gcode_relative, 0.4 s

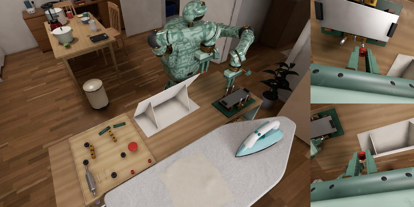R 532 -234 329, 0 0 -100, 1 -100 0, 16. L 556 -9 138, 1 0 -100, 3 -100 0, 17. Base. Camera 1094 -809 889, -63 30 -72, 49 87 -6

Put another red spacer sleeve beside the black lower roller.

T1 G91 G1 X0.0 Y0.0 Z0.0 A0.0 B0.0 C0.0 S0.0
T2 G91 G1 X0.1 Y0.0 Z-4.1 A0.0 B0.0 C0.0 S0.4
